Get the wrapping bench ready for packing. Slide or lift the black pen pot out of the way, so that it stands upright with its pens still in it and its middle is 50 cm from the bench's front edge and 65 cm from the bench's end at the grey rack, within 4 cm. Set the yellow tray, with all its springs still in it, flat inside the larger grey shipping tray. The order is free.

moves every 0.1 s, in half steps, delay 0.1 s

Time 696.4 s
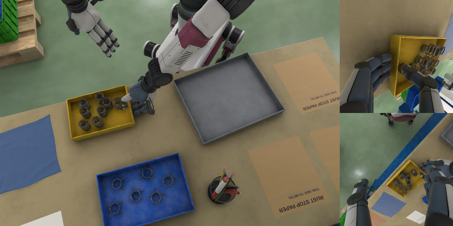C567 R427673389500600500587500451126t500425645i523574647m500574647r477574647e409601465 L452728352446583486420444478023t500521645i523480647m500480647r477480647e532619379

hold
L502502500
hold
L500502500t500496500i500505500m500505500r500505500
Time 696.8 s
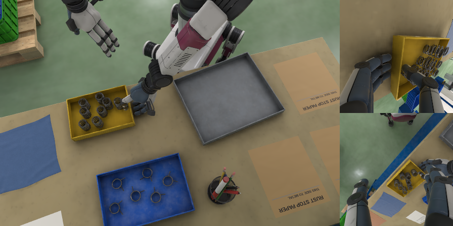C567 R427673389500600500587500451126t500425645i523574647m500574647r477574647e409601465 L452730352446583485420444478023t500521645i523480646m500480647r477480647e530620379

hold
Lt500496500i500505500m500505500r500505500
Lt500496500i500505500m500505500r500505500
Lt500496500i500505500m500505500r500505500
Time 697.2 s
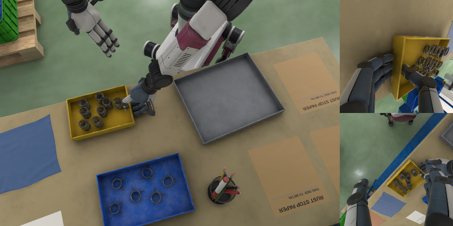C567 R427673389500600500587500451126t500425645i523574647m500574647r477574647e409601465 L452730352446583485420444478014t500517645i523486647m500486647r477486647e530620379

Lt500496500i500505500m500505500r500505500
Lt500496500i500505500m500505500r500505500
Lt500496500i500501500m500502500r500503500
Lt500492497i500505498m500505498r500505498
Lt500483491i500509495m500509495r500509495
Lt500476486i500514493m500514493r500514493
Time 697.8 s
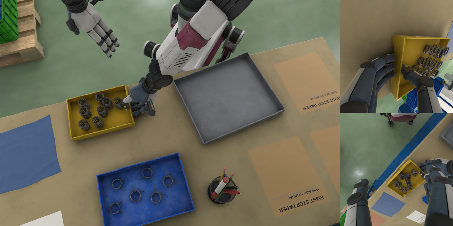C567 R427673389500600500587500451126t500425645i523574647m500574647r477574647e409601465 L452730352446583485420444478007t500514645i523489647m500489647r477490647e530620379

Lt500477487i500513494m500513494
Lm500514494
Lr500514494
hold
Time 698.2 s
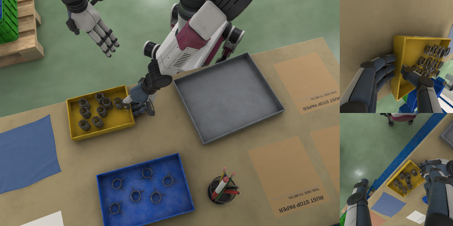C567 R427673389500600500587500451126t500425645i523574647m500574647r477574647e409601465 L452730352447584486419445478004t500512644i523490646m500490646r477490646e530620379

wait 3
L500496500
hold
hold
L500478500
L500458500497500506500
L500440500497500508500
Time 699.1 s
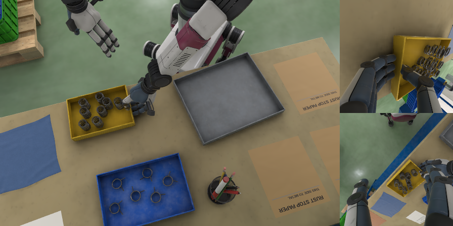C567 R427673389500600500587500451126t500425645i523574647m500574647r477574647e409601465 L452729352447584486419445478004t500512644i523490646m500490646r477490646e531620379

L500434500499500508500
L502436500499500508500
L502452500499500508500
L500472500
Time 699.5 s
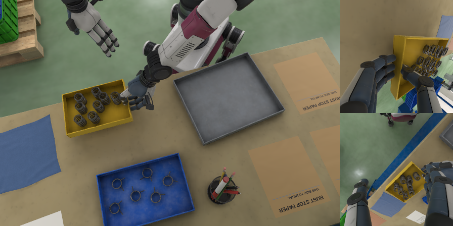C567 R427673389500600500587500451126t500425645i523574647m500574647r477574647e409601465 L452717352446583485420444478005t500513644i523490646m500490646r477490647e536613382

hold
L500496498
L500496500501500508500
hold
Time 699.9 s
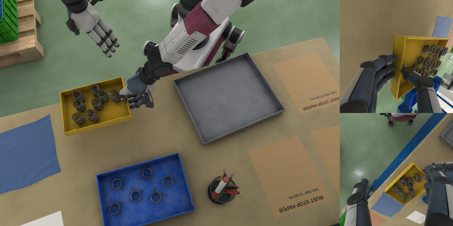C567 R427673389500600500587500451126t500425645i523574647m500574647r477574647e409601465 L452714352445582484421443478005t500513644i523490646m500490646r477490647e538611382

L500496500499500508500
hold
hold
hold
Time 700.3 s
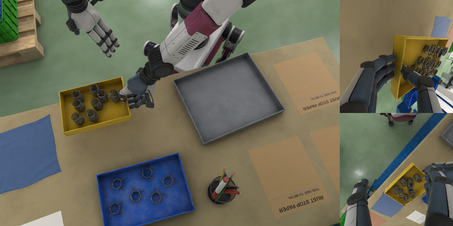C567 R427673389500600500587500451126t500425645i523574647m500574647r477574647e409601465 L451714352444581484422442478005t500513644i523490646m500490646r477490646e538611382

L514496502
L530496505
L548494506501498506500
L563494511
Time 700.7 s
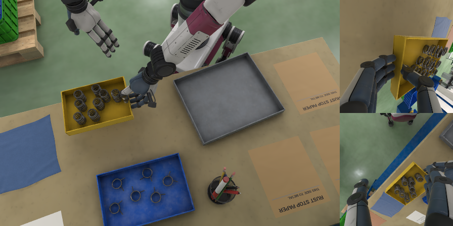C567 R427673389500600500587500451126t500425645i523574647m500574647r477574647e409601465 L454713353444581484422442478005t500513644i523490646m500490646r477490647e540610382

L579494512501498506500
L593494514501498506500
L601494515501496506500
L603496518501496504500
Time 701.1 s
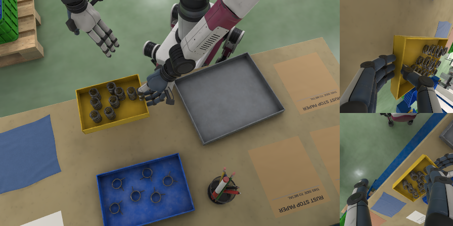C567 R427673389500600500587500451126t500425645i523574647m500574647r477574647e409601465 L470713355443581484423441477005t500513644i523490646m500490646r477490647e551605384

L601498517499496504500
L601500515e581492514
L603500516501498504500e593498514
L605500516501496504500e600502519
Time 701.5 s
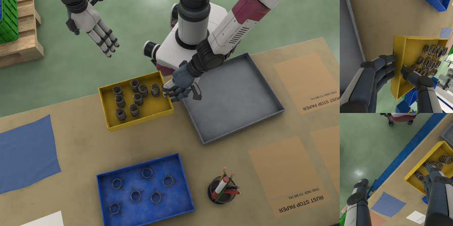C567 R427673389500600500587500451126t500425645i523574647m500574647r477574647e409601465 L491713358443581482424441474005t500513644i523490646m500490646r477490647e565600388

L605500516499496504500e605508524
L597502515499496504500e603514526
L574502509e561502525
L550502506e505484519
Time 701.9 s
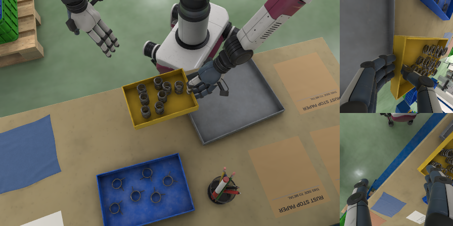C567 R427673389500600500587500451126t500425645i523574647m500574647r477574647e409601465 L513713362444580481425441472005t500513644i523490646m500490646r477490647e585600393

L535500508e462470518
L533498508499498504500e453470516
L535498506499498504500e463478514
L538498504e476484510
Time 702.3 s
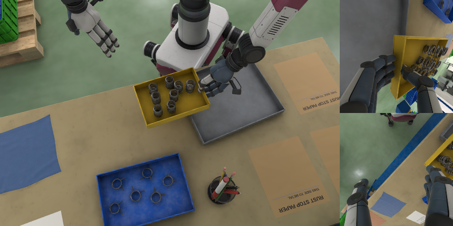C567 R427673389500600500587500451126t500425645i523574647m500574647r477574647e409601465 L522714363444581481425441471005t500513644i523490646m500490646r477490647e580595397

L559498508499498504500e480484513
L585500513499496504500e486486512
L601502515e491492505
L603502516499498504500e481500493
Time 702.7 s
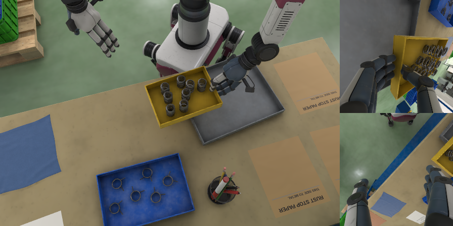C567 R427673389500600500587500451126t500425645i523574647m500574647r477574647e409601465 L534714365445581480425441470005t500513644i523490646m500490646r477490647e573591399

L601502515499496504500e471508481
L595502516499496504500e469522468
L583502514e472526463
L571500510499498504500e480526464
